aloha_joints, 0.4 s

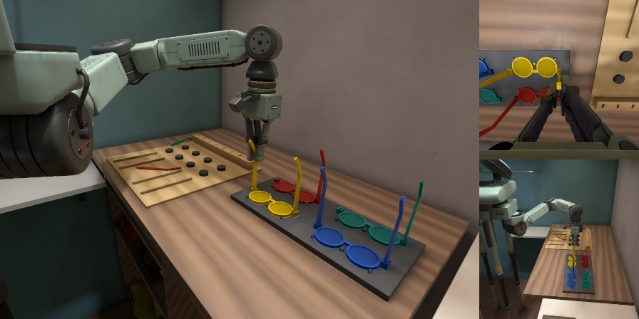R joints -59 102 77 118 73 96 121, 635 -17 920, 0 0 -100, 5 100 0, 4. Torso joints 619. Base. Camera 207 -403 1135, 64 67 -37, 73 -68 3
[-1.023, 1.776, 1.337, 2.066, 1.279, 1.675, 2.110, 0.03, 0.619, 0.000, 0.000, 0.000]

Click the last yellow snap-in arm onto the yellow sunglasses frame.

[-1.023, 1.762, 1.360, 2.075, 1.302, 1.660, 2.108, 0.00, 0.619, 0.000, 0.000, 0.000]
